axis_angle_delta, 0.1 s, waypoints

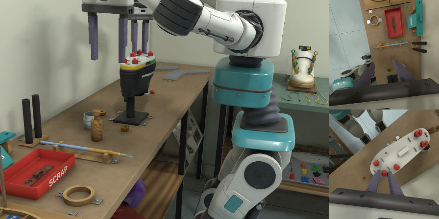R 456 -78 237, 0 0 -100, 71 71 0, 29. L 392 362 291, 0 0 -100, 100 -1 0, 70. Base. Camera -19 1282 485, 24 -91 -32, -96 -27 4

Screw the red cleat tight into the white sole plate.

right position: 0.0 0.1 0.0; rotation: 0.00 0.00 1.00 42.8
left position: 0.0 0.0 0.1; rotation: 0.13 0.15 0.98 0.5
base: 0.0 0.0 0.0
